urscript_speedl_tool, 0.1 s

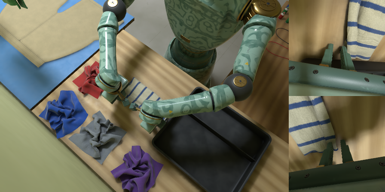R -92 911 408, 13 98 13, -64 18 -75, 20. L 60 910 285, 12 98 13, 64 -18 75, 20. Base. Camera 933, 1 91 41, 100 -1 0

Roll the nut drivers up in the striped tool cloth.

speedl(in_tool([-0.002, -0.008, -0.061, -0.05, 0.00, 0.00]), a=5) # right
rq_move(209) # right
speedl(in_tool([-0.002, 0.008, -0.050, 0.04, 0.00, -0.01]), a=5) # left
rq_move(209) # left
set_base([0.000, 0.000, 0.00])
